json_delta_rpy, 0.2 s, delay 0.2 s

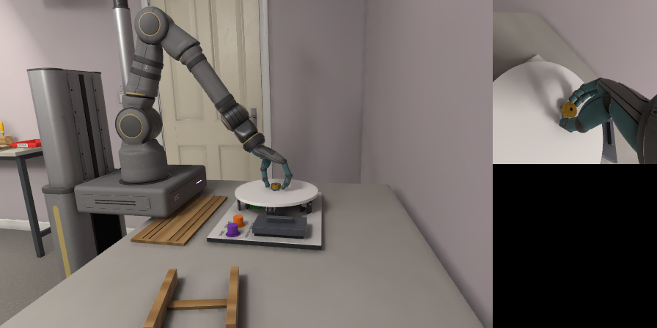R 438 42 74, 1 -1 -100, 99 -15 1, 34, tips 13 16 105, 20 62 105, 5 63 105. Base. Camera 570 -766 319, -25 94 -22, 97 25 -5

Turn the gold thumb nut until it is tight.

{"arm": {"position": {"x": -0.3, "y": 0.2, "z": -0.5}, "rotation": {"roll": 0.0, "pitch": 0.2, "yaw": 7.7}, "grip": 0.43}}
